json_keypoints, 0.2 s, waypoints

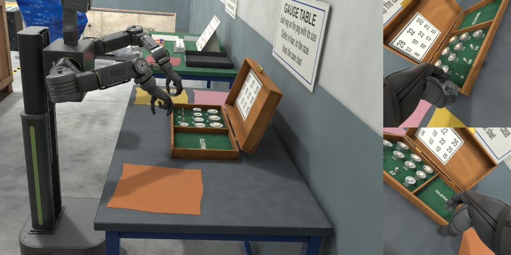R 461 -310 142, 0 0 -100, 100 0 0, 41, tips 12 13 105, 20 66 106, 6 66 106, -8 34 55, -18 33 50. L 514 97 91, -1 0 -100, -88 48 1, 28, tips 13 -19 104, 20 -60 105, 5 -60 105, -8 -36 47, -18 -35 42. Base. Camera 471 -1783 703, 7 92 -39, 100 -5 7
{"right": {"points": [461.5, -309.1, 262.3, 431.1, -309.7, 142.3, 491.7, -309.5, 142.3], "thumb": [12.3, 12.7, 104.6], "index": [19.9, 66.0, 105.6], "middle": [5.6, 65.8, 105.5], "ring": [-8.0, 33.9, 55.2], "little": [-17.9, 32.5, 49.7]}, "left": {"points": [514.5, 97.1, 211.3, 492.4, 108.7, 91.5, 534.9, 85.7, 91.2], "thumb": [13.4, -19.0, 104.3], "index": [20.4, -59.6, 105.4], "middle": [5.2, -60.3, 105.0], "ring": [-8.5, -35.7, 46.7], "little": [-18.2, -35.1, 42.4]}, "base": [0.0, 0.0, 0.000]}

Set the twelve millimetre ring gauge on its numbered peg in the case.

{"right": {"points": [461.3, -309.6, 262.2, 430.9, -310.2, 142.2, 491.6, -309.9, 142.1], "thumb": [12.2, 12.8, 104.6], "middle": [5.6, 65.7, 105.5], "ring": [-8.0, 33.9, 55.3], "little": [-17.7, 32.5, 49.8]}, "left": {"points": [526.9, 44.8, 212.8, 512.5, 52.8, 92.7, 542.1, 37.3, 92.8], "thumb": [15.3, -42.0, 97.1], "index": [18.8, -48.2, 102.7], "middle": [4.7, -49.0, 101.0], "ring": [-8.9, -35.2, 47.2], "little": [-17.9, -35.1, 42.4]}, "base": [-0.1, 0.0, 0.000]}
